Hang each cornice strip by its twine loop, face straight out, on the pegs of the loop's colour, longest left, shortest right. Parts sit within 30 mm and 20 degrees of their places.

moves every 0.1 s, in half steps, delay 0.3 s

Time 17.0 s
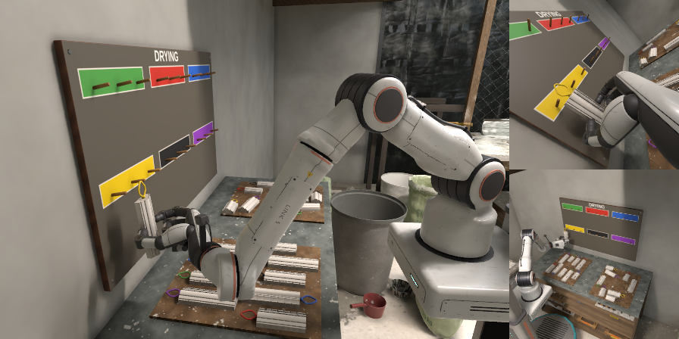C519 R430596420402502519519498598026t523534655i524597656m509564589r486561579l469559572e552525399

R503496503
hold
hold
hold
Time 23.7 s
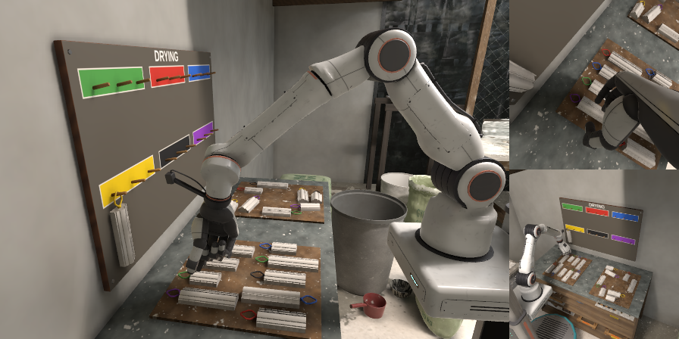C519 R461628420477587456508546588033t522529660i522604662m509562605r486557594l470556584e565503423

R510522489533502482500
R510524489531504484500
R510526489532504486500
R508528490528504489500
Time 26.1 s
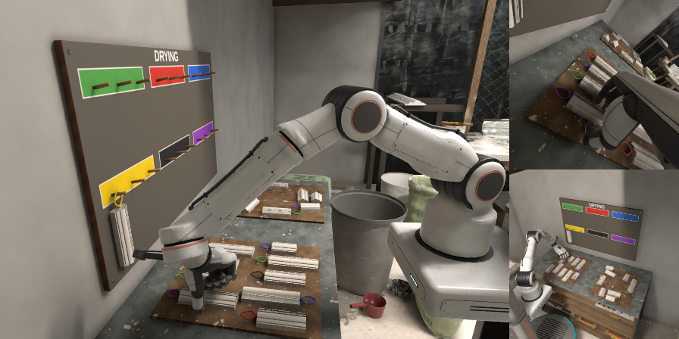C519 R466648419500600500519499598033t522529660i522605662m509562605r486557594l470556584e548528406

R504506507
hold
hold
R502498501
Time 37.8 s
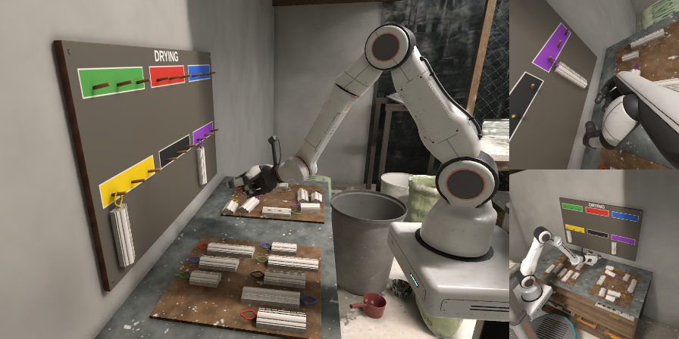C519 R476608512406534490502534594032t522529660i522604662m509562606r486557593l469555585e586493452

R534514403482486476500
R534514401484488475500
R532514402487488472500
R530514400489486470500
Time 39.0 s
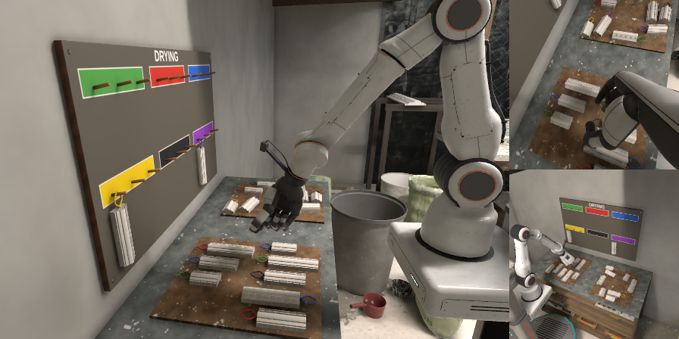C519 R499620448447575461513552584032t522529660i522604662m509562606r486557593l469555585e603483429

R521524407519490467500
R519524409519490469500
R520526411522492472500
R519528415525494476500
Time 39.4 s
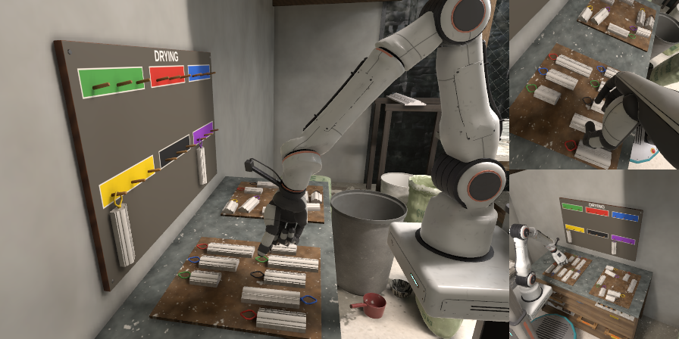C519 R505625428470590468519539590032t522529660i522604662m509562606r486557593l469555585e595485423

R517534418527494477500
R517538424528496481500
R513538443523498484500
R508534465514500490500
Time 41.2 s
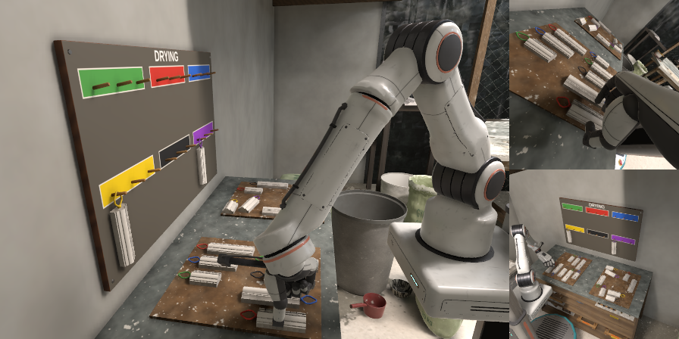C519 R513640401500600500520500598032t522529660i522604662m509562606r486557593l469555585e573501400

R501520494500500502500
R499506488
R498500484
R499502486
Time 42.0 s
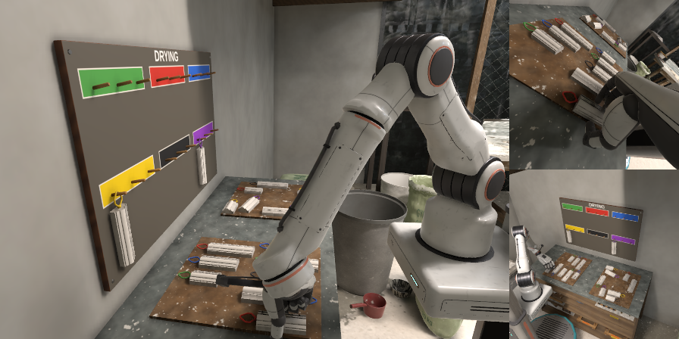C519 R511648398500600501518499598033t522529660i522605662m509562606r486557593l469555585e569506396

hold
R500500502
R500502502
hold
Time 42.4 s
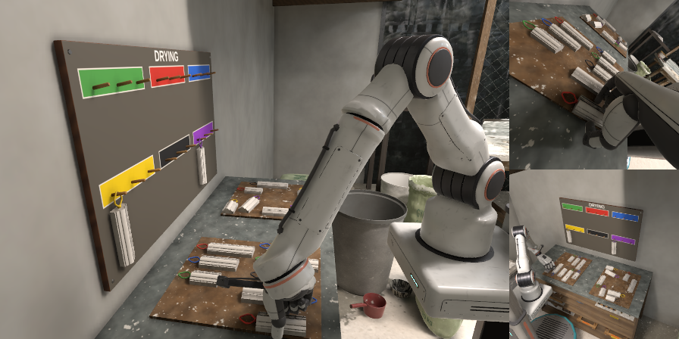C519 R512649398500600501518499598032t522529660i522604662m509562606r486557593l469555585e569506396

hold
R502500501t501502495i501498495
R502502501t502508495i502492495
R502504501t502511496i502489496
R502506501t499500501i500499501m500500499
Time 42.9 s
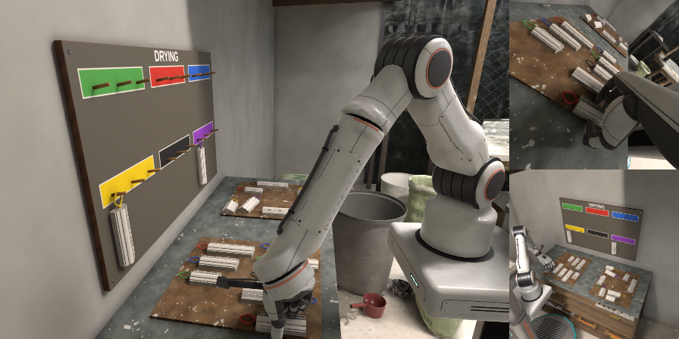C519 R511650398500600501518499598031t523530659i522603661m509562606r486557593l469555585e568507396

Rt499502501i500498500m500500496r500501497l501501497
R502504501t500506500i501494499m500499495r500500496l501501496
Rm500500495r500500496
R500502502t501507497i501493497m500500495r500500496l501501496
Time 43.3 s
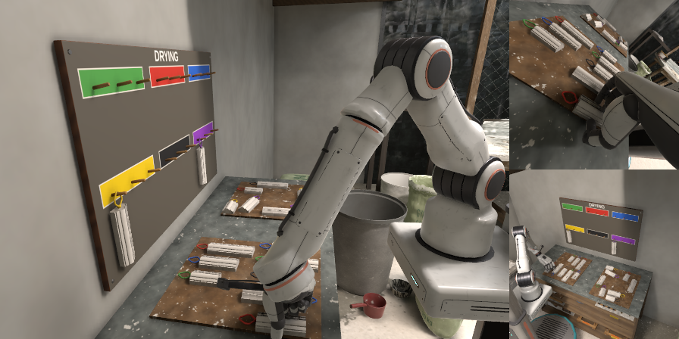C519 R512651398500600501518499598026t523533657i523599658m509562604r486557593l470556584e568507396

Rm500500496r500500496
Rt501509495i501491495m500500496r500501496l501501497
R502496501i501492496m500500496r500501496l500501497
R501478504497500503500m500500496r499501496l500501497
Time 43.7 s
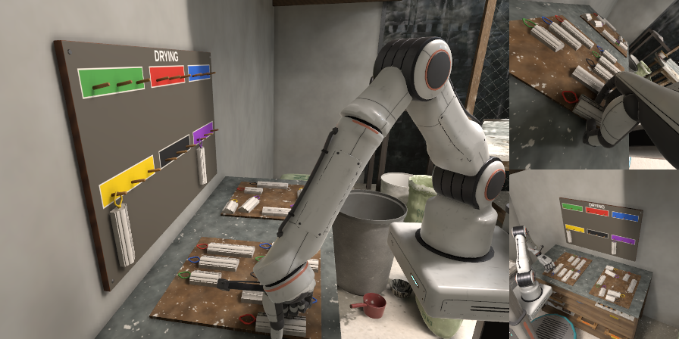C519 R512651398500600501518499598024t523534656i523599657m509562597r486557587l470557579e568508396

R500454508493502506500m500500496r499501496l500501497
R496430517488504509500
R494414528480508513500t501508498m500501497r500502498l500501498
R489408542475510516500
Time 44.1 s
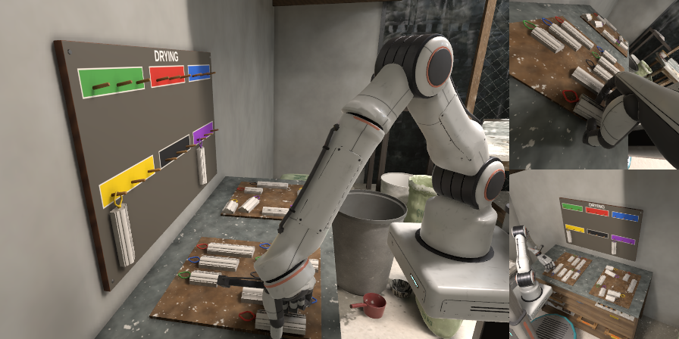C519 R511647399498600498518502598024t523535654i524599656m509562592r486558582l470558575e571504398

R487410550471510517500m500502498r500502498
R484414555470510520500
R484420555472510521500
R483426558475510524500
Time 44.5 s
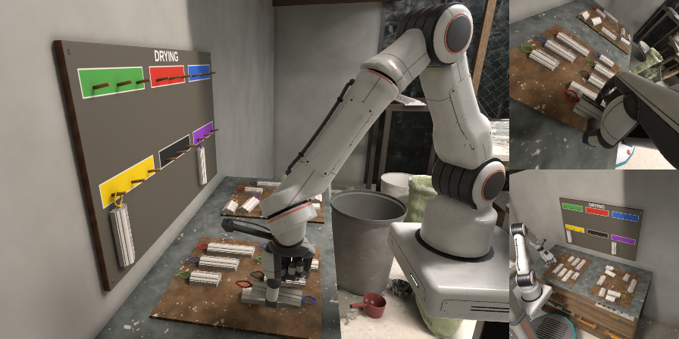C519 R508628406486597481523522595025t524535654i524599656m509563589r486560580l469559573e586490412

R481430558478510528500
R481432560480508529500
R480432562483508531500
R478432565485508532500
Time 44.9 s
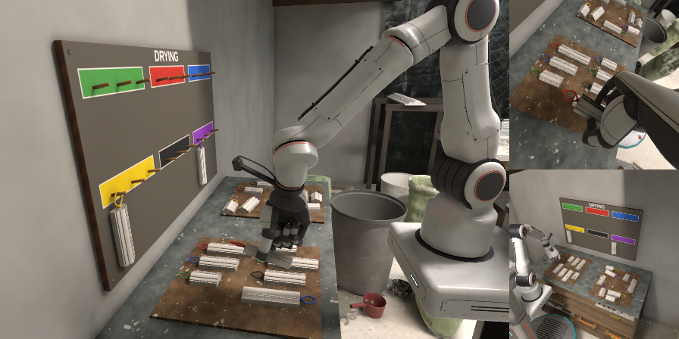C519 R503612417467587464523545586025t524535654i524599656m509564589r486561579l469559573e604483423

R478436563488508534500
R477436565492508535500
R473434568496508536500
R471436569499508537500
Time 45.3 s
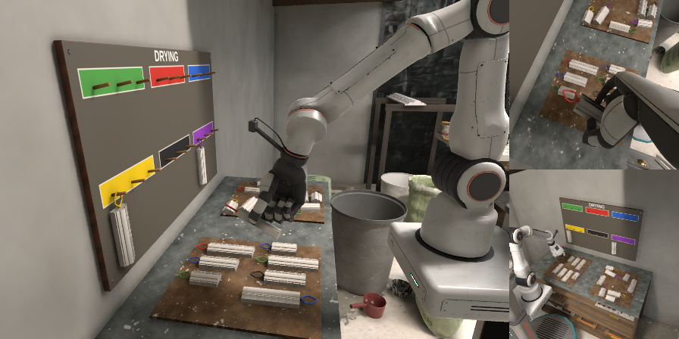C519 R497597430446571455515560578025t524535654i524599656m509564589r486561579l469559573e619480426

R472436571503508538500
R470436571507510537500
R468436571509510537500
R467440570512510532500
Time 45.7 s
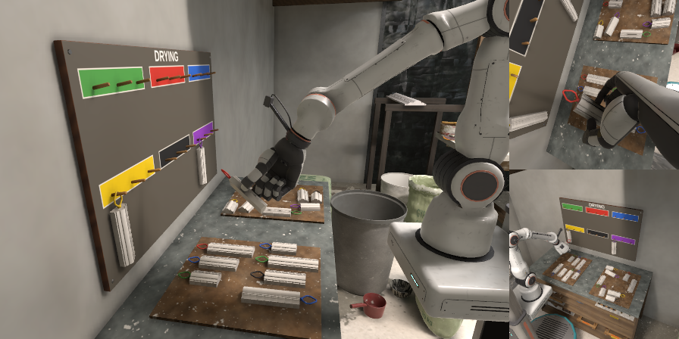C519 R489582445427553457501564577025t524535654i524599656m509564589r486561579l469559573e628480426

R467444568513510530500
R467446568515510529500
R467448570519512526500
R466448572520514524500
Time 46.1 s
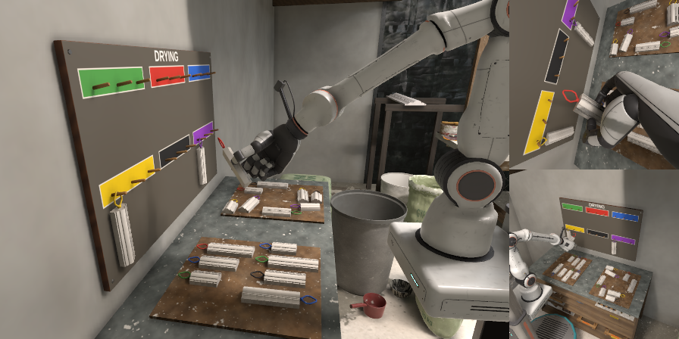C519 R481568459413536466491557582025t524535654i524599656m509564589r486561579l469559573e628480425

R464448574522518524500
R460448575524520521500
R458450572525520521500
R455450570527520518500
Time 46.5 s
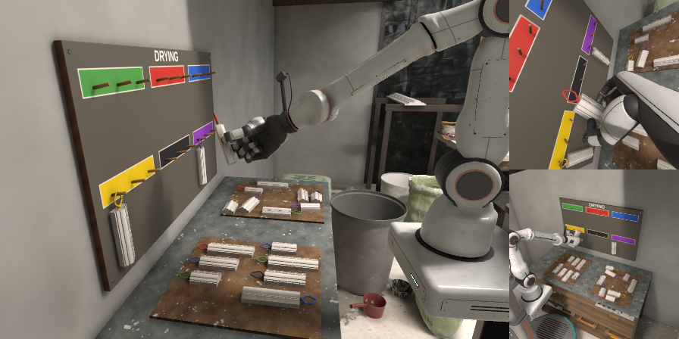C519 R473555475405523478490543590025t524535654i524599656m509564589r486561579l469559573e623480427

R454452566527522516500
R451450563526524514500
R449454562524524513500
R444456559523524511500
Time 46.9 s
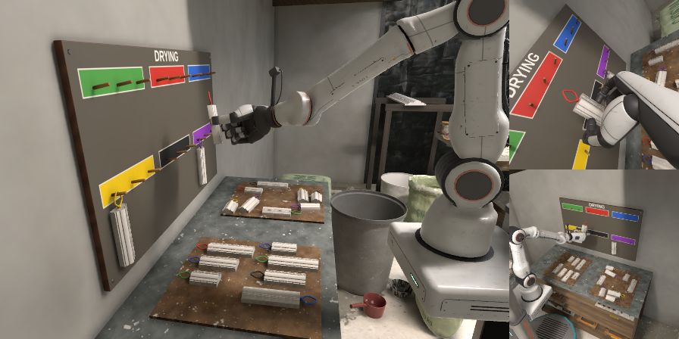C519 R463543492401512496498523597025t524535654i524599656m509564589r486561579l469559573e612481431

R444464550521522509500
R449472537516518508500
R458484522510512506500
R471492509
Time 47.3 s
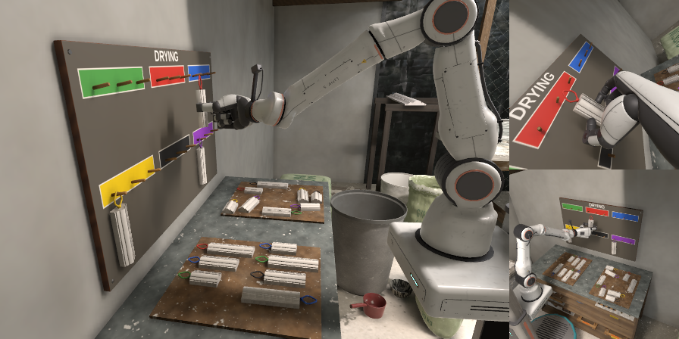C519 R452533506401504514514506599025t524535654i524599656m509564589r486561579l469559573e597485435

R485498499
R497498497500500502500
hold
hold
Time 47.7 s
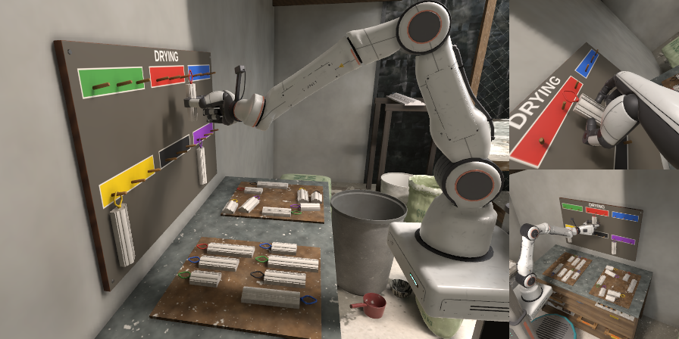C519 R446531510402501519519503598025t524535654i524599656m509564589r486561579l469559573e590488437

R491498498
R479496499500498502500
R469496499
R466498502
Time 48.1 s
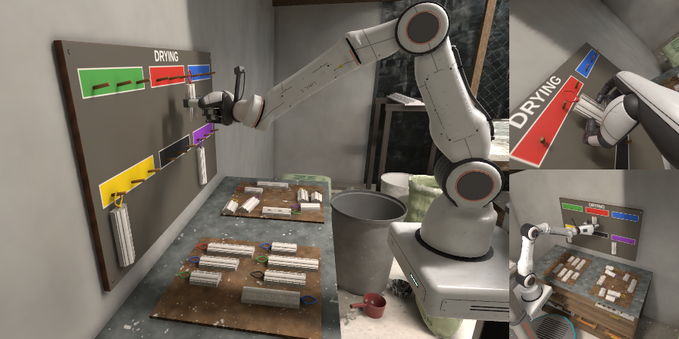C519 R445531510402500519519502598025t524535654i524599656m509564589r486561579l469559573e589488437

R464500504
R466508506
R474514504
R484520502
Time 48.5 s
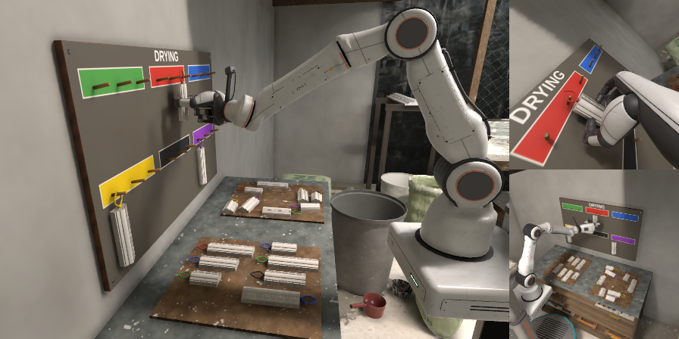C519 R437531510402499518518502598025t524535654i524599656m509564589r486561579l469559573e583491439

R494516499
hold
hold
hold
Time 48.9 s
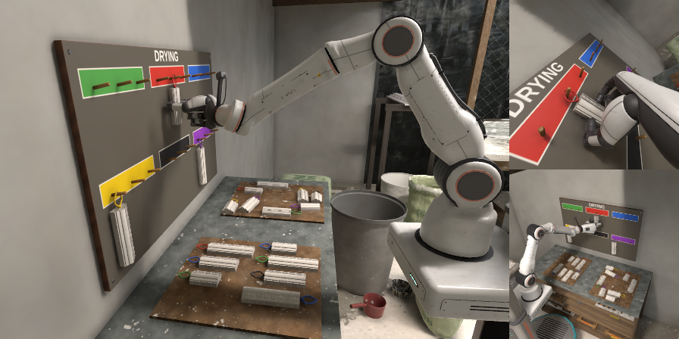C519 R432535511402499518518502598025t524535654i524599656m509564589r486561579l469559573e578494440

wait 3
R503498497502498500500
hold
hold
Ri501492498
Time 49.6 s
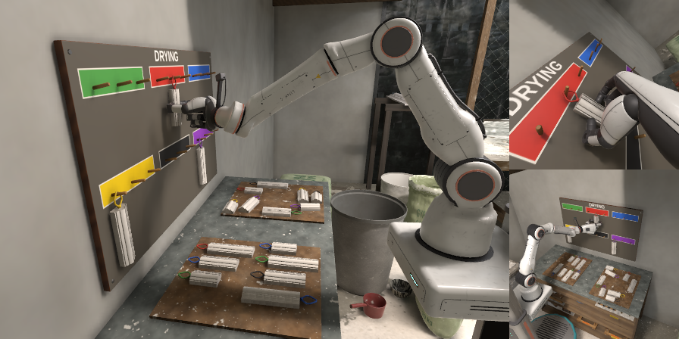C519 R432535511402499518518502598025t524535654i524599656m509564589r486561579l469559573e578494440

Rt500504499i500496499
R504498499t500499500i500499500
Ri500501500
Rt500498500i500501500
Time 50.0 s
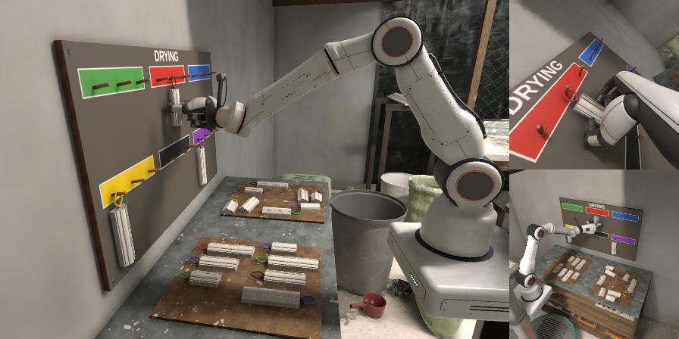C519 R432535511402499517517502598025t524535654i524599656m509564589r486561579l469559573e578494440

Rt499498500i499502501
Rt499498501i499502502
hold
Rt500499501m500499506r500500504l501498503
Rm500498509r500499505l501497504
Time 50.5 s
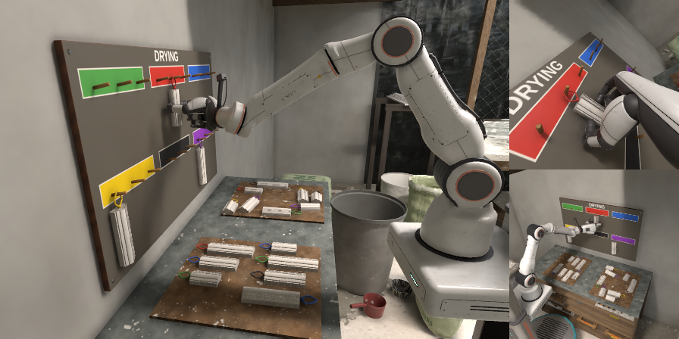C519 R433535511402499517517502598029t524532655i523601657m509564589r486561579l469559573e578494440

Rt499500501i500499499m500497510r500495506l501496505
R504498499m500500508r500498508l500498506
R506498499m500500507r500500505l500499505
Rr500501505l500501504
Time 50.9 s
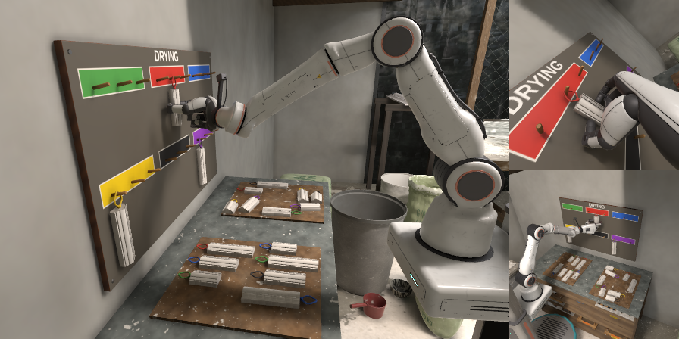C519 R433535511402499517517502598030t524531656i523603659m509562596r486560584l469557576e578494440

Rm500500503l501500503
Rr500500503
Rr500499502l501500502
Rt500500501i500501501
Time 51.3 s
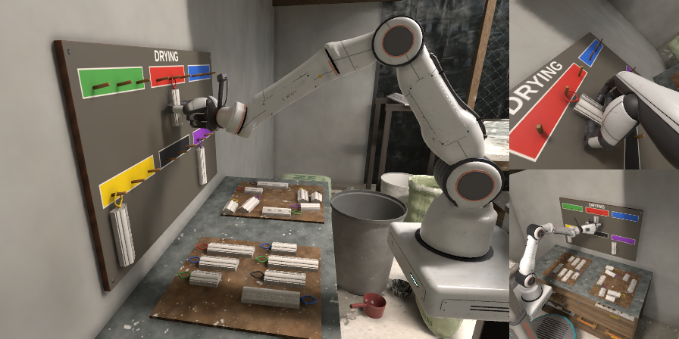C519 R433535511402499517517502598030t523531656i523602658m509561604r486558591l469556582e578494440

R513498495t499499503i499502504
R530500489499500496500
R548504478502492491500t499499502
R558510468507482488500t500499501
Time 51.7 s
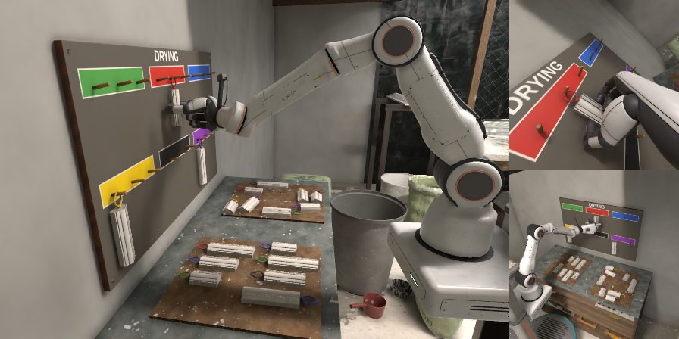C519 R434535510402500517517502598031t522530658i523603659m509562605r486557594l470556585e579494440

R558520459506476484500
R550530453501472479500
R541540449494470477500
R536548446490470476500
